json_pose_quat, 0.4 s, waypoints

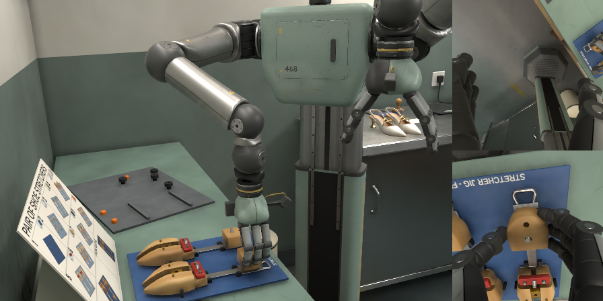R 489 -32 907, 1 -1 -100, 73 68 0, 46, tips 0 -33 145, 23 21 147, 0 31 146, -23 31 146. L 498 257 1207, 0 0 -100, 0 -100 0, 126, tips 0 76 145, 23 -74 147, 0 -74 147, -23 -74 147. Base. Camera 1325 354 1429, -85 -45 -29, -45 89 -4
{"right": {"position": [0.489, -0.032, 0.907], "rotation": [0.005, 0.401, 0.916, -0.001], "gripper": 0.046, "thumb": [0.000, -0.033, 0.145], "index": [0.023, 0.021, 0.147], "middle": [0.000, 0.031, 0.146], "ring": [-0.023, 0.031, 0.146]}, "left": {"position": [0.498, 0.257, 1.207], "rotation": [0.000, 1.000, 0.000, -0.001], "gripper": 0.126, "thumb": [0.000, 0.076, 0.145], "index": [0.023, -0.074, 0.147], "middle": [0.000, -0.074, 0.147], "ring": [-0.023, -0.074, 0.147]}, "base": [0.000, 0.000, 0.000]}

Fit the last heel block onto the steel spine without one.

{"right": {"position": [0.489, -0.032, 0.899], "gripper": 0.032, "thumb": [0.000, -0.006, 0.136], "index": [0.023, 0.009, 0.143], "middle": [0.000, 0.015, 0.142], "ring": [-0.023, 0.014, 0.142]}, "left": {"rotation": [0.000, 1.000, 0.000, 0.000]}}
